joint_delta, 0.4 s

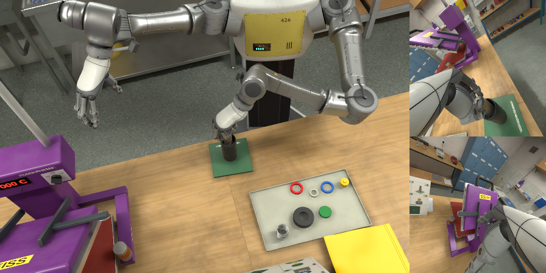R joints 101 79 -49 65 -113 106 -150, 629 -480 504, 0 0 -100, 87 -50 0, 104, tips 9 -10 133, 25 112 135, 7 113 135, -11 113 131. L joints 78 20 -58 114 61 -81 45, 509 -179 181, -3 2 -100, -50 87 3, 22, tips 15 -30 134, 26 -70 135, 6 -68 135, -11 -47 60. Torso joints 725. Camera 1267 -87 1321, -54 -12 -83, -4 99 -12

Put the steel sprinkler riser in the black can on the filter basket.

R500500500501500500500500 L472497475504466516499485t500488497i500505498m500506497r500500500
